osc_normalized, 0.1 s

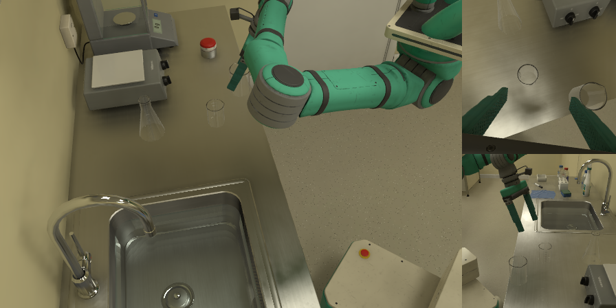R 554 82 1098, 38 13 -92, 33 -94 0, 108. Camera -90 969 1966, 41 -53 -75, -82 -57 -4

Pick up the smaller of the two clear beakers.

[0.016, 0.014, -0.058, 0.035, -0.071, 0.067, -0.63]
